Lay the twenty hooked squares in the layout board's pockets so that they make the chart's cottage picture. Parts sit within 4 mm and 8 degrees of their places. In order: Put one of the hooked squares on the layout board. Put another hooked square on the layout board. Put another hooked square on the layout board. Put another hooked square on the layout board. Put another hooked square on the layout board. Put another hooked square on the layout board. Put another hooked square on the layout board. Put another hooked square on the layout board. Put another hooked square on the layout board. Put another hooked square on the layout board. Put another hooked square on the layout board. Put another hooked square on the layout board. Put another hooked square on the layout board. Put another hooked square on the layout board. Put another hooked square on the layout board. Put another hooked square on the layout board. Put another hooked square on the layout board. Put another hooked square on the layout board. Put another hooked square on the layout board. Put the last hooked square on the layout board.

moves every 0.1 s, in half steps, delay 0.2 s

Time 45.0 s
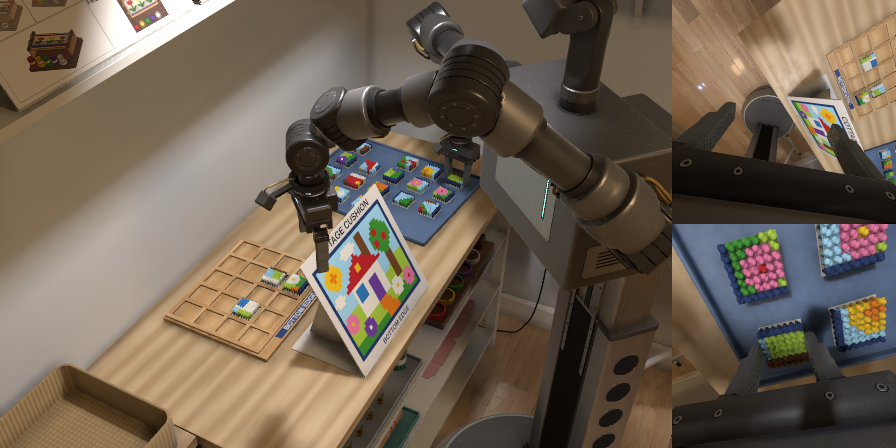C537 R582824721500600500423500564049e557699706 L486723524500600500472500596110e545629497

R485456487500512500500e502448501 Le500500500
R464468472499524502500
R443478456500540500500
R422484443500554500500
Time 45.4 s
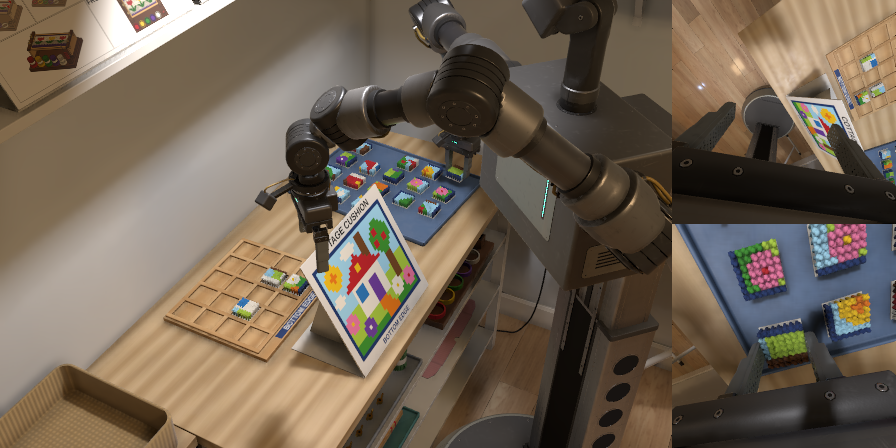C537 R581817720500600500425500566049e558690707 L486723524500600500472500596110e545629497

R405488429500566500500
R393488422500576500500
R389490418500580500500
R387492416500580500500
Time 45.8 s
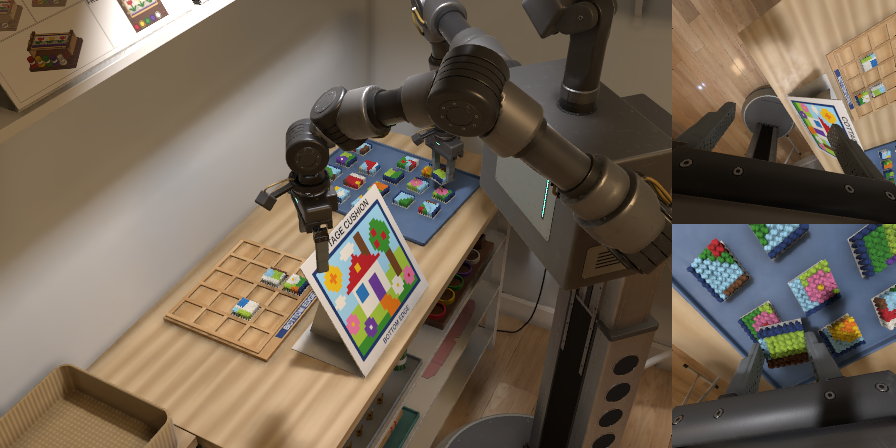C537 R567814710500600500451500587049e558682706 L486723524500600500472500596110e545629497

R386494415500580500500
R386496415500582500500
R386498415500582500500
R386498415500582500500
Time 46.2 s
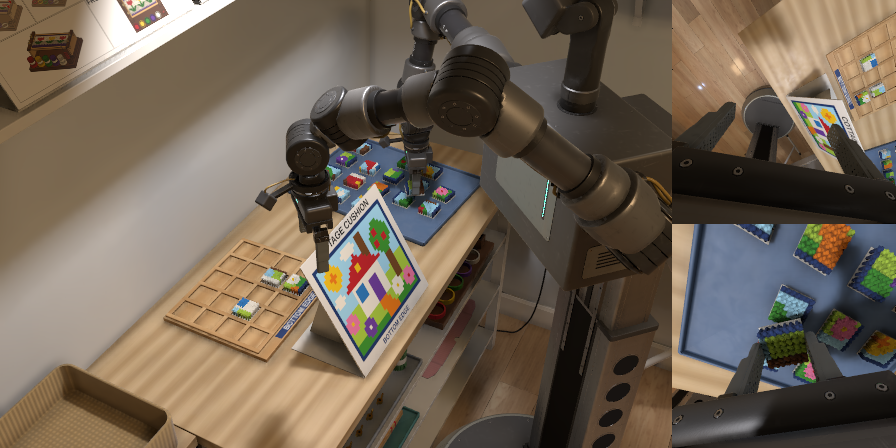C537 R543812692500600500509500600049e556683706 L486723524500600500472500596110e545629497

R386500415500582500500
R386500415500582500500
R389502415500580500500
R387502416501580498500
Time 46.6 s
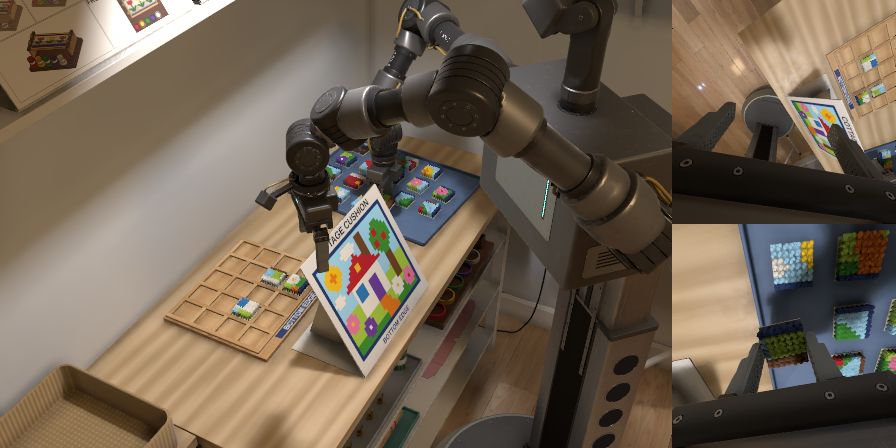C537 R523811677500600500554500584049e551693705 L486723524500600500472500596110e545629497

R386502415501582498500e419582447
R386502415503582500500e413572436
R386504415502582501500e411564426
R389506415502580501500
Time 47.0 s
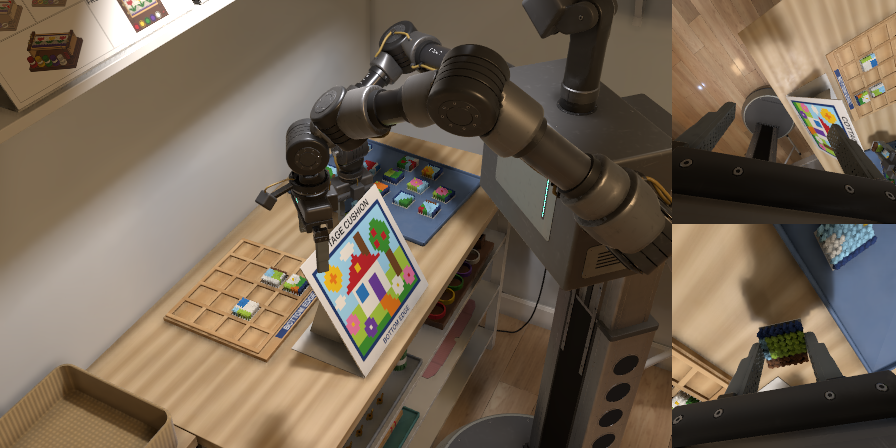C537 R501812661500600499590500544049e538709697 L486723524500600500472500596110e545629497

R393508419500578500500
R402508424500572500500e418532411
R414510434502562501500e424508419
R427510447502552501500e437498430
